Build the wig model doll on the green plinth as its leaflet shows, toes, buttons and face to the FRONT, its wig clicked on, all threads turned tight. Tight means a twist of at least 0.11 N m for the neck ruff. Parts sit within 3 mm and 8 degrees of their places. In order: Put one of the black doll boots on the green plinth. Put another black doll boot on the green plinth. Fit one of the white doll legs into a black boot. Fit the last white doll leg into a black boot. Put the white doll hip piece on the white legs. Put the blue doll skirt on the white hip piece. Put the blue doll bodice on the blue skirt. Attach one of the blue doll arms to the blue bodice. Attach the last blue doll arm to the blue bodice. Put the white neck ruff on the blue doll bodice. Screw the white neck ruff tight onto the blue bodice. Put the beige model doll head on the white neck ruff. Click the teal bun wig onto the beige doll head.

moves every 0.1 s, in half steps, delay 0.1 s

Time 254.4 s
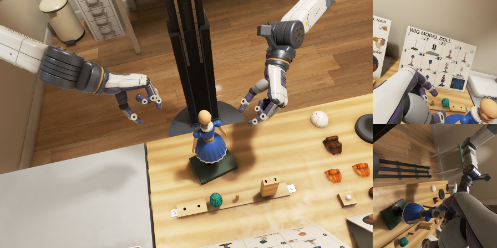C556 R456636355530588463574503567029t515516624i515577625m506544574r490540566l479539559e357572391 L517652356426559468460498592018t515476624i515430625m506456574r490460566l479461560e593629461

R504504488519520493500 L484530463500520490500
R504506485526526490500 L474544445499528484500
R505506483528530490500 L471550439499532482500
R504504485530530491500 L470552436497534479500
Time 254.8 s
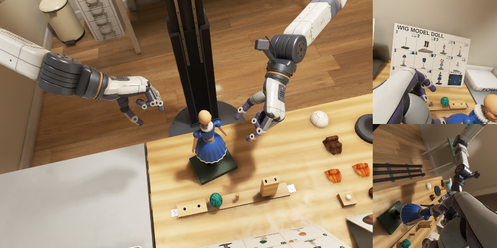C556 R457637352529591472583490554028t515517624i515577625m506544574r490540566l479539559e357574390 L513660348427565480475502597036t515488624i515418625m506456574r490460566l479461560e595627446

R504504486530530491500 L470552436497536479500
R506506487530530491500 L468554436499536480500
R506506485528530490500 L468552436499536480500
R505506483528530490500 L468554436499536480500
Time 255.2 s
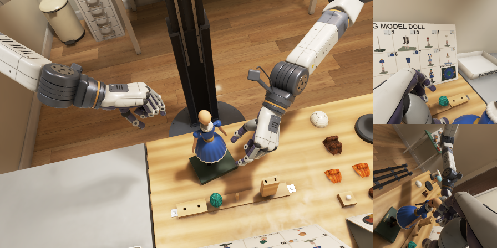C556 R458638350531594485591476533028t515517624i515577625m506544574r490540566l479539559e358575390 L507670337433574496499505600037t515489624i515418625m506456574r490460566l479461560e593620424

R505506483528530490500 L467554438497536479500
R504506486528528490500 L471552441499532482500
R504506488526526492500 L475546443499530482500e439452399
R502504488526526492500 L476550446499528482500e424492431
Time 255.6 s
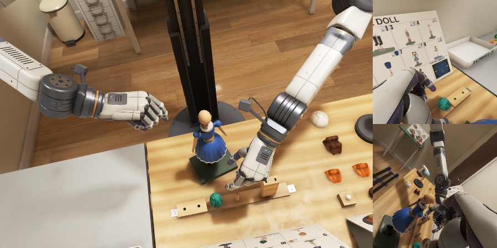C556 R459639348534594496594466510028t515517624i515577625m506544574r490540566l479539559e358577390 L502680325444582509521504598037t515489624i515418625m506456574r490460566l479461560e585609401

R504506486526528490500 L469560453497528483500e407530459
R504506486528530490500 L467564468498522488500
R504506485528530490500 L474554488
R504508486530530491500e503500496 L484538497
